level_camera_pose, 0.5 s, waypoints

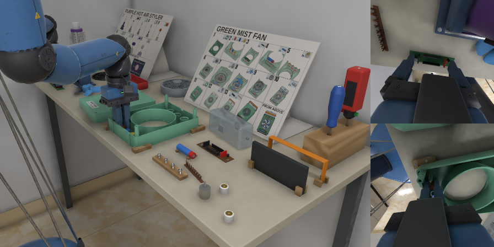R -186 421 900, 0 100 0, 80 0 61, 13. L -541 425 1344, 0 100 0, 59 0 -81, 88. Base. Camera 451, 0 42 91, 100 0 0
R453605475500600500580500561013 L365606586500600500559500419088 B500500500

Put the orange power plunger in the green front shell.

R453606475500600500580500561028 L365607586500600500559500419060
